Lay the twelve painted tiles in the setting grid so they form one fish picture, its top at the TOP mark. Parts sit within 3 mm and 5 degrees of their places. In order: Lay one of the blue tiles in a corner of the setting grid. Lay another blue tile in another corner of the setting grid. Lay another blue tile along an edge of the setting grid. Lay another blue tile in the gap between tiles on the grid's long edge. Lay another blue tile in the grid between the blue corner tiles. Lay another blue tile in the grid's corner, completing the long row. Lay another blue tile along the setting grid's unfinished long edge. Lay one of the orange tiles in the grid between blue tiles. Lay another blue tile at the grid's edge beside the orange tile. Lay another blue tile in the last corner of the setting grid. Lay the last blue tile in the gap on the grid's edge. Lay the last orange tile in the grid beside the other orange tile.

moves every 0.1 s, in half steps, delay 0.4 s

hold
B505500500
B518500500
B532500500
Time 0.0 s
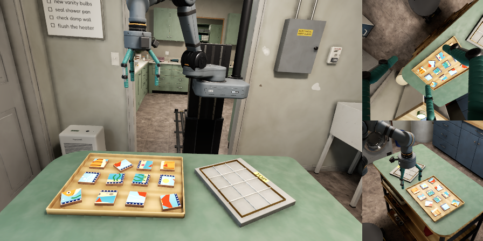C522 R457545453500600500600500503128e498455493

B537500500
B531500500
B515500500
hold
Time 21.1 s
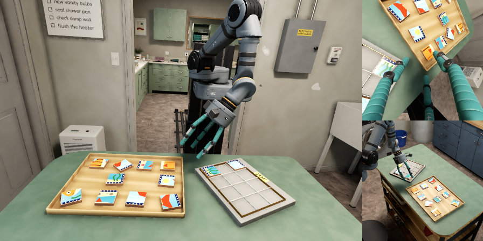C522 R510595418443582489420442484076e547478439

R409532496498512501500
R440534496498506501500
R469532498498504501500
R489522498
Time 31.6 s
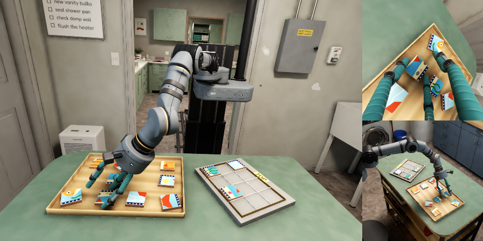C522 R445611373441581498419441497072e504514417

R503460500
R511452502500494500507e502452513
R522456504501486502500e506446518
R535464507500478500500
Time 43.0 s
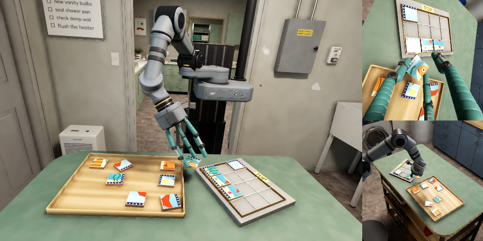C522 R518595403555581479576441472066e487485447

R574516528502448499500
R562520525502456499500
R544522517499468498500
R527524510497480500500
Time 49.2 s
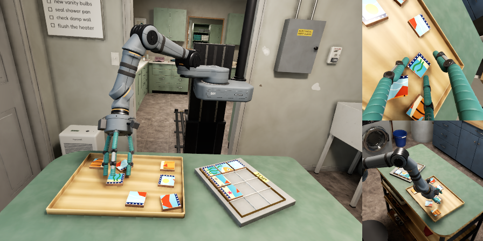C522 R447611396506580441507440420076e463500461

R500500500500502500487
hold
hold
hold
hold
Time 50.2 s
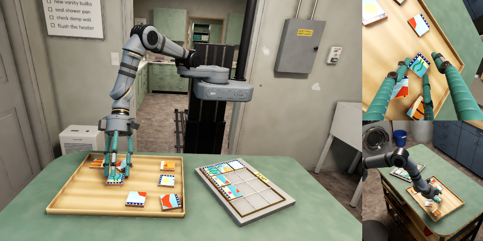C522 R447611396505580440507440420066e463500461

R560452481500520500500
R569468480500522500500e572468500
R570482482500522500500e573486507
R564488484497522500500e570496512
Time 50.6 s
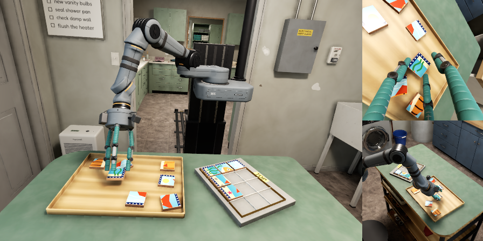C522 R450603395503580440504440420066e465494462

R560490484496520501500e563500502
R558494485497518500500e557496494
R556498485497518500500e554498486
R554498483497518500500e554498479
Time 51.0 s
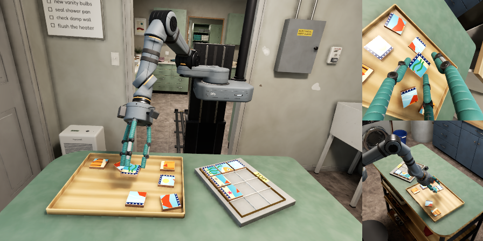C522 R464597391493580440491440420066e480487462

R557496484496520501500e560494470
R566498482498524501500
R574498479498526501500
R584500477498530501500
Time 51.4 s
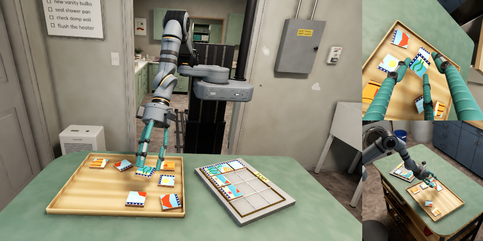C522 R476595387485578440480438424066e493486461

R589502476501532502500
R595500474504534499500
R596500473506534498500
R595500471505534497500
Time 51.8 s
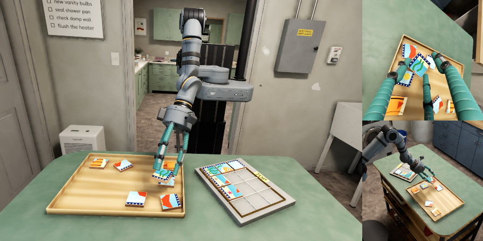C522 R492595383474577442468437430066e508485453

R598502472505534494500
R601504472507536493500
R607508471509536491500
R611512470509538491500
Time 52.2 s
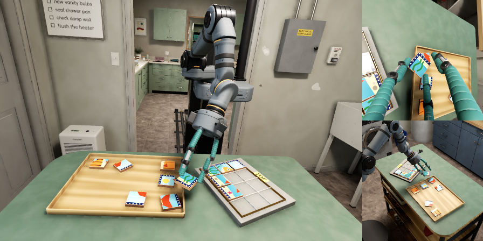C522 R514595377461580454449440439066e536483436

R605514474504534492500
R585518481503528493500
R558520488499520496500
R534520493499512498500
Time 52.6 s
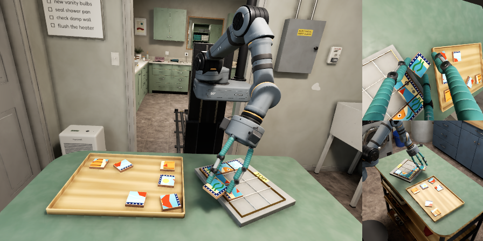C522 R537597370456585471430447452066e557486424

R517514496499504498500
R506506498
hold
R500498500500500500500
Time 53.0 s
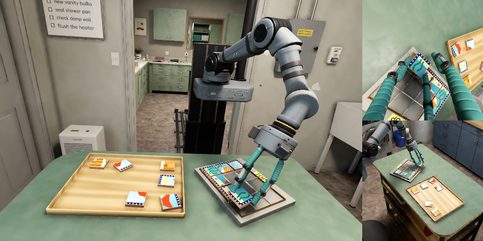C522 R550601368454587479422450463066e568492420

hold
hold
hold
R501506502498502501500
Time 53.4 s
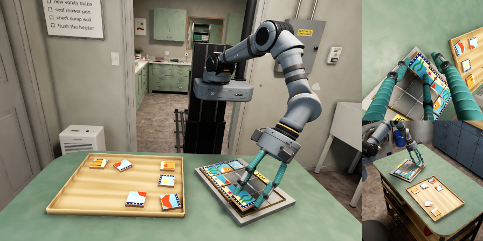C522 R551602367455587479421450464066e570494419

R504514502498502504500
R503518500
R501518502
R500514500
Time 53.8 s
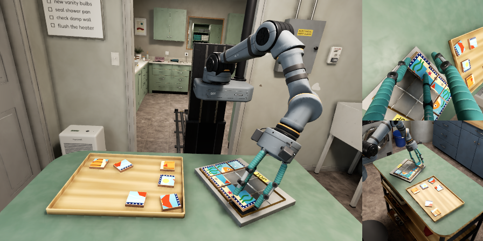C522 R551602367454587479421450464066e570495419

R499508498
R500504500
hold
hold
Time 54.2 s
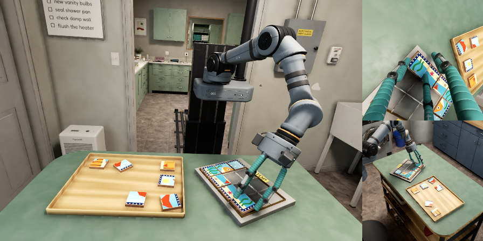C522 R552606367453586479422448465066e572497418

R500500500500500500510
hold
hold
hold
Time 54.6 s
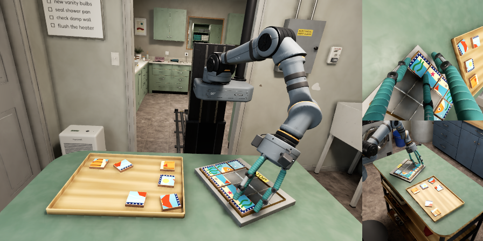C522 R552607367453586479422448465066e572498418

R500496500
R498480501
R491464501500502500500e485478510
R462458502498506501500
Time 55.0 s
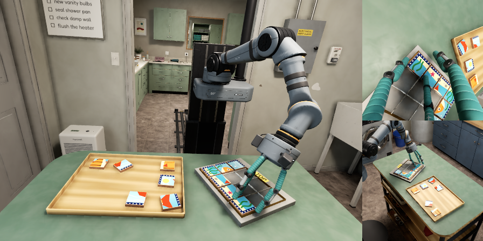C522 R552606367453586479422448465076e572498418

R429462504500512503500
R399472506500516503500
R381484506500518503500
R374492506500520503500
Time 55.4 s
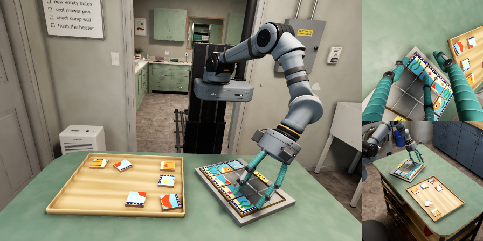C522 R549600368452585479422448466076e568494420

R375494508501520504500
R378496508499518506500
R378500508499518506500
R377504507498518504500
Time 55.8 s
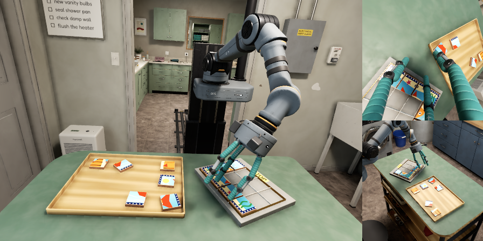C522 R528596369449584484419446476076e558490419

R376508505498518504500e420526495
R379516506501518504500
R387522507501518504500
R409530506498514504500
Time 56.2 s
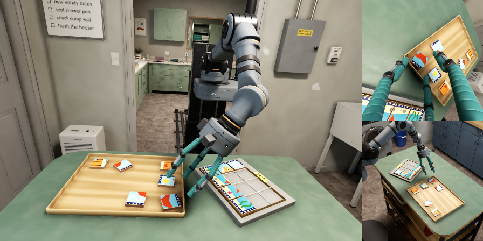C522 R501595371444583492418444487076e542491417

R432534504498510504500
R460530502
R480526500498502501500
R494514499
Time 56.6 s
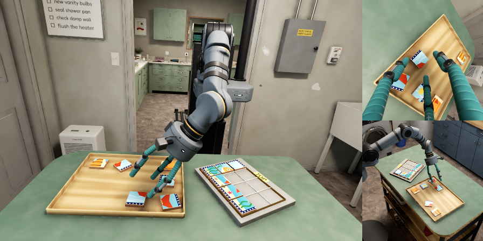C522 R473600372442581501419442500076e523501415

hold
R502500499
hold
R502502499
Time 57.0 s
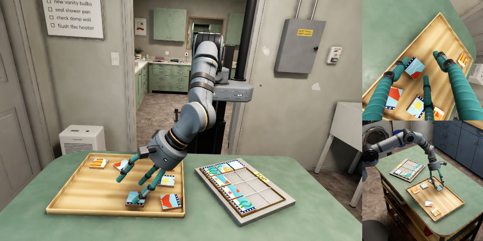C522 R467606373441581502419441502076e519506414

R502508499
R504516499
R503520500
R502518499
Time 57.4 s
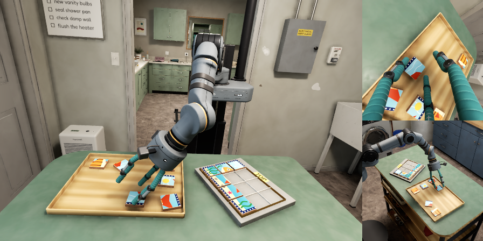C522 R467606373441581501419441502076e519506414

R500514500
R500508500
R500504500
hold
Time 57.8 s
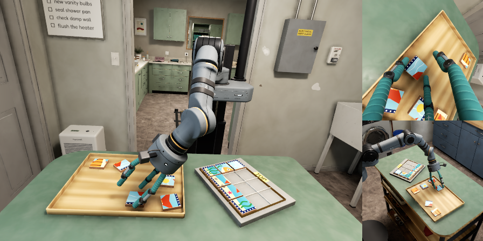C522 R468609373441581502419441502076e519508413

hold
R500500500500500500487
hold
hold
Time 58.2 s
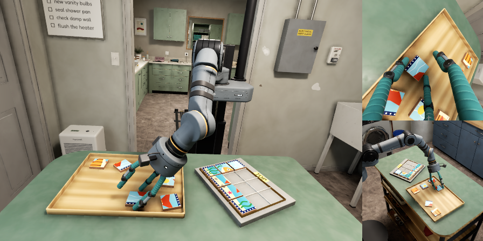C522 R468611373441581501419441502076e519510413

hold
hold
hold
R500496500
R500478500500500500507
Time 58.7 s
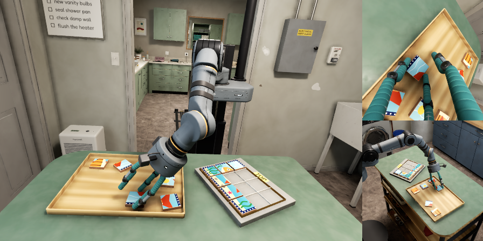C522 R468611373441581501419441502066e519510413

R503458500500498500500
R517448503500490500500
R532452507502482499500
R550462508503472500500
R567470511501464502500e529442531
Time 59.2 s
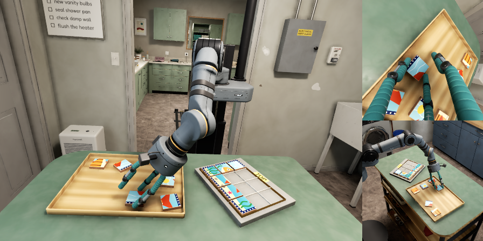C522 R468609373441581501419441502066e520509413

R584478514500454500500e531444540
R593484517502448499500e535452542
R604492519502444499500
R609496518502442499500
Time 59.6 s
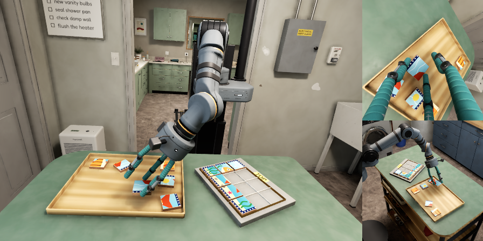C522 R474599374441581493420441491066e523496417

R612500519502440499500
R612502519502438499500
R612502519502438499500
R613500520500438497500
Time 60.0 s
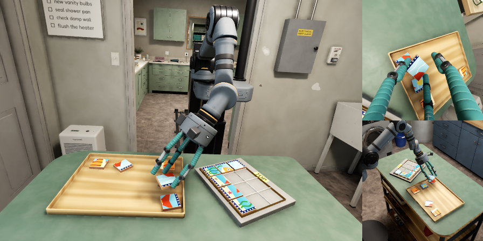C522 R494595377447580471430440462066e531485427

R614500519500438497500
R613500520502438499500
R614502519502438499500
R613504517502438499500
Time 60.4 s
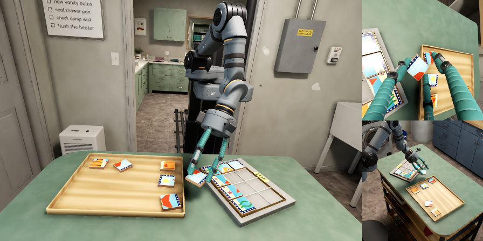C522 R519595381465580451454440434066e538481437

R613508517500438497500
R608514517500440497500e503518522
R592518515499448498500
R574520511499458498500
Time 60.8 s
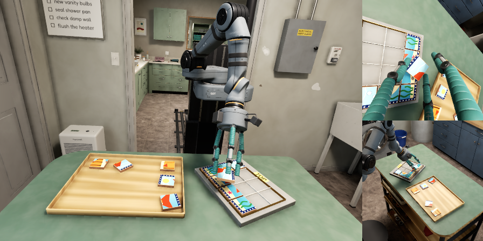C522 R544595386491581442489441420066e542480446

R551522506500472497500
R530522501500484497500
R513514498500492500500
hold
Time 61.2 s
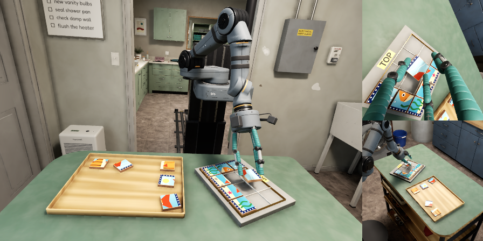C522 R566598391516581443523441423066e544484450

hold
hold
hold
hold
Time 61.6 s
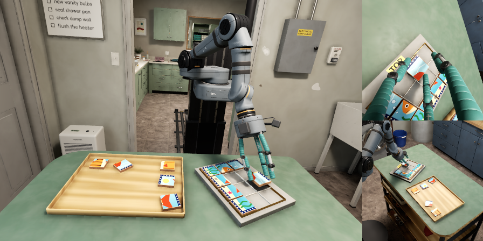C522 R574603392525581447534441427066e545487449

R498508501500502500500
R497516502
R498518501
R500516500
R500512500
R500506500
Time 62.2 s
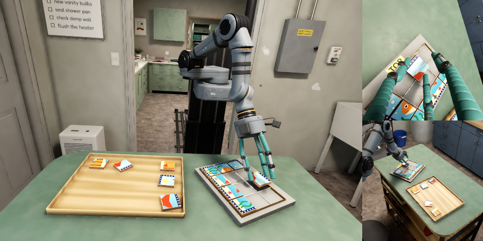C522 R574604392524581447534441426066e546489448

R500504500
hold
hold
hold
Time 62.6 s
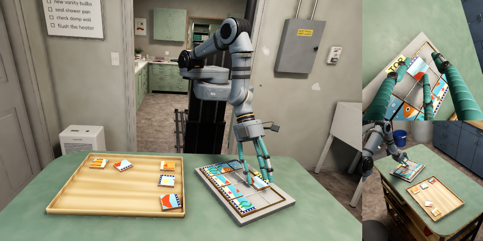C522 R574607392524581446533441426066e546491447

R500500500500502500510
hold
hold
hold
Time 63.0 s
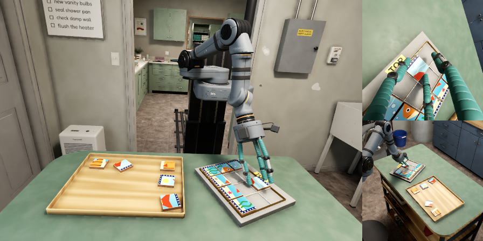C522 R574607392524581446533441426066e546491447

R498488501
R496468501
R475456503500508500500
R439456507500522500500
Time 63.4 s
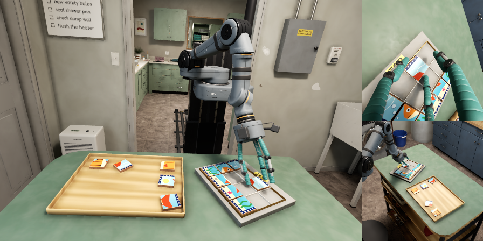C522 R574607392524581446533441426076e547491447

R403464513503536500500
R377476517503546500500
R364486519503552500500
R361494518503554500500
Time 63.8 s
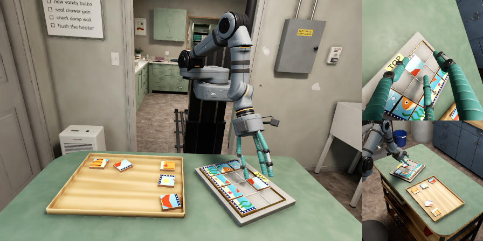C522 R570600392521581445529441425076e545486449

R359498519503554500500
R359500519504554502500
R360502521504554502500
R362502520501554502500
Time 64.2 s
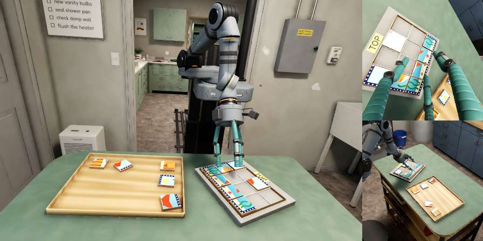C522 R543595396502582443502443418076e536479454

R360502521501554502500
R359500522503554500500
R363500522503552500500
R363500522503552500500
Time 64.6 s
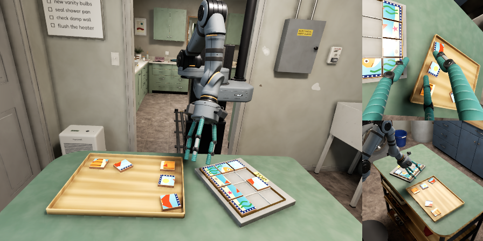C522 R509595401478583449465445424076e522477454

R363502522502552499500
R361502523502552499500
R363504522502552499500
R366506522500552500500
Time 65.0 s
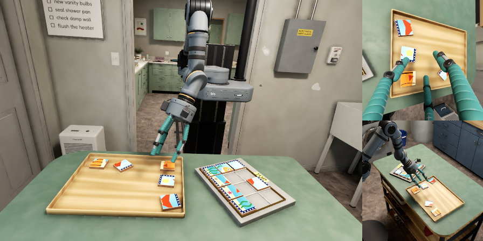C522 R483595406463585461441447439076e512477452

R370512521501552502500
R373518522503550500500
R389526520502542499500
R413532516500532500500
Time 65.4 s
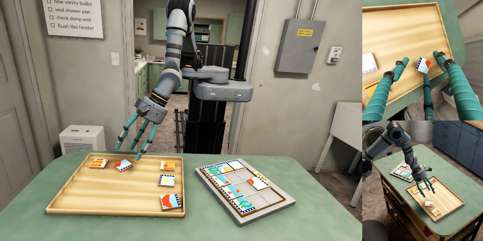C522 R453596411453586479421449466076e497478448

R440530509500522503500
R467528502500514503500
R484520499
hold
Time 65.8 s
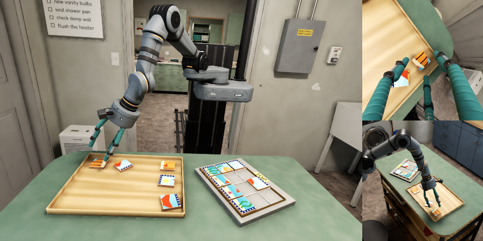C522 R426602416451587498413451496076e481487443

hold
hold
hold
R502510499
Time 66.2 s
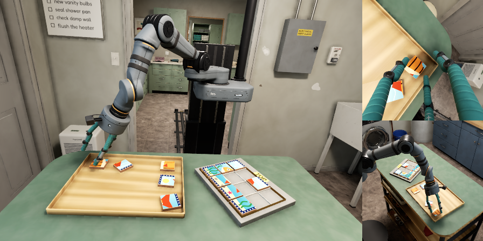C522 R421606417450587502413450502076e478493441

R503518500
R503522500
R500520500
R500514500
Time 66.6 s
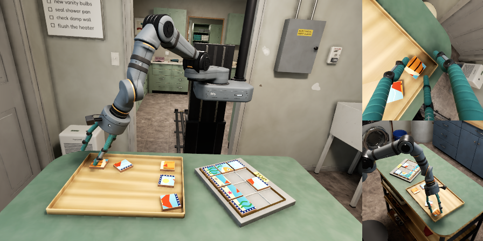C522 R422607417450586501414450502076e478493441

R500508500
hold
hold
hold
